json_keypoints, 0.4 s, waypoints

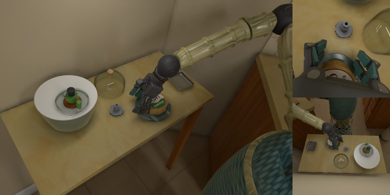R 622 88 863, 15 41 -90, 94 -35 0, 89. Camera 75 480 1621, 53 -43 -73, -50 -86 14
{"arm": {"points": [603.7, 38.9, 971.3, 571.1, 106.5, 863.0, 673.1, 69.0, 863.5]}}

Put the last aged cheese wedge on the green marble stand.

{"arm": {"points": [601.0, 33.6, 976.9, 574.0, 99.6, 868.8, 665.1, 66.0, 869.2]}}
